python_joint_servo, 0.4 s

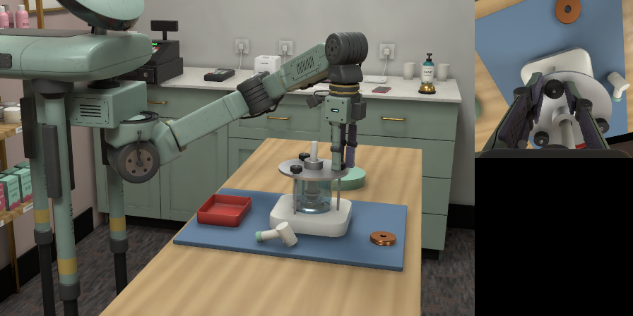R joints -40 111 69 81 71 112 149, 742 -41 165, 0 0 -100, -31 -95 0, 31. Torso joints 601. Base. Camera 879 -1408 564, -25 93 -28, 96 26 0
arm.servo_j([-0.692, 1.944, 1.211, 1.414, 1.231, 1.962, 2.596])
arm.gripper.move(0.031)
torso.move(0.601)
base.move(0.000, 0.000, 0.000)

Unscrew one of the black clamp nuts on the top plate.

arm.servo_j([-0.698, 1.952, 1.218, 1.418, 1.221, 1.953, 2.499])
arm.gripper.move(0.015)
